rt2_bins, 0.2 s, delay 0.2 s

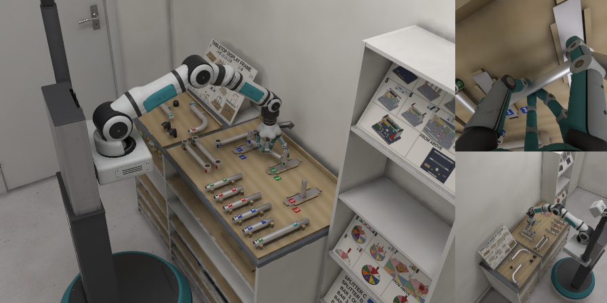R 736 59 60, 2 3 -100, -94 -35 -3, 15, tips 0 -15 147, 89 -29 145, 8 14 145, -8 13 146, -89 -29 145. Base. Camera -228 -1590 1488, 34 72 -60, 91 -42 1

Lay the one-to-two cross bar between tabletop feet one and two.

0 128 128 135 128 128 128 224 128 126 128 128 128 128 129 130 128 126 130 128 128 128 128 128 128 128
